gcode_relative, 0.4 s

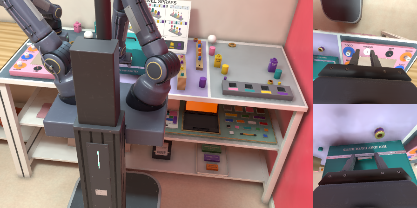R 412 18 849, 63 -1 -77, 1 100 0, 58. L 311 309 927, 0 0 -100, -1 100 0, 32. Base. Camera -1074 -245 1749, 79 4 -61, 9 -100 5

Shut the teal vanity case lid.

T1 G91 G1 X-25.4 Y0.9 Z43.4 A0.5 B4.0 C0.4 S57.9
